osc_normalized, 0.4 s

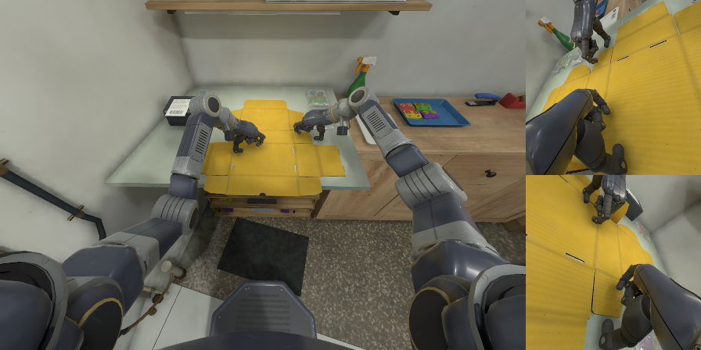R 681 -162 3, 17 7 -98, 34 93 13, 34, tips 15 13 109, 15 81 110, 6 44 75, -10 40 66, -21 39 60. L 606 63 2, 1 -1 -100, -47 88 -1, 34, tips 15 -14 109, 15 -81 110, 6 -43 74, -10 -40 66, -21 -39 60. Base. Camera 105 1 507, 60 1 -80, 2 -100 0

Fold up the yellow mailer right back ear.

[0.006, 0.040, -0.008, 0.000, 0.000, 0.000, 0.28, 0.000, 0.000, 0.000, 0.000, 0.000, 0.000, 0.000, 0.000, 0.000, 0.000, 0.000, 0.000, 0.000, 0.000, 0.000, 0.002, 0.001, -0.003, 0.000, 0.000, 0.000, 0.29, 0.007, 0.009, 0.004, 0.000, 0.000, 0.008, 0.000, 0.000, 0.000, 0.000, 0.000, 0.000, 0.000, 0.000, 0.000, 0.000, 0.000, 0.000]
